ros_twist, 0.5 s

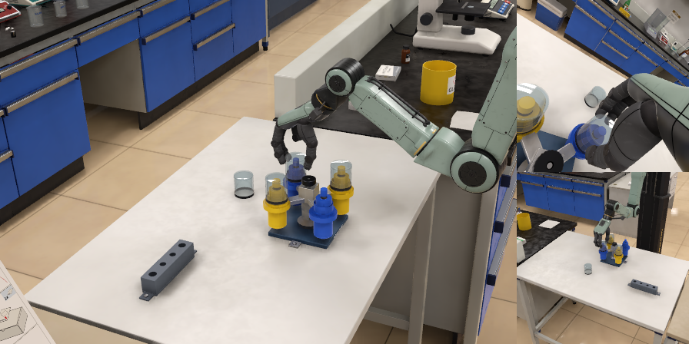R 581 170 977, 0 0 -100, 99 17 0, 47, tips 20 21 149, 31 87 150, 8 87 150, -13 52 68. Base. Camera -545 1249 1755, 68 -58 -46, -66 -75 -3

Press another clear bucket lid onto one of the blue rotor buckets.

twist: {linear: {x: 0.015, y: 0.003, z: 0.090}, angular: {x: 0.00, y: 0.00, z: 0.00}}
gripper: {position: 0.072}
thumb: {thumb_x: 0.000, thumb_y: -0.027, thumb_z: 0.000}
index: {index_x: 0.000, index_y: 0.028, index_z: 0.000}
middle: {middle_x: 0.000, middle_y: 0.030, middle_z: 0.001}
ring: {ring_x: 0.000, ring_y: -0.003, ring_z: 0.014}
cmd_vel: {linear: {x: 0.000, y: 0.000}, angular: {z: 0.000}}
